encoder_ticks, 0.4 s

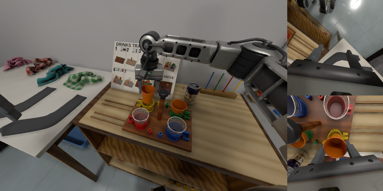R joints 93 30 -88 88 -87 94 -106, 486 -124 143, 0 0 -100, 28 96 0, 63. L joints 118 71 -95 119 -71 105 -131, 345 300 243, 0 0 -100, 0 100 0, 75. Torso joints 344. Base. Head -13 41. Camera 122 -18 445, 73 -16 -66, -22 -98 0
3105,2393,1049,3047,1053,3117,843,63,3394,2859,972,3397,1242,3244,563,75,344,0,0,2048,1904,2518

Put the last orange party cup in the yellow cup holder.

3098,2396,1045,3056,1042,3106,848,62,3394,2859,972,3396,1242,3243,563,75,344,0,0,2048,1904,2517
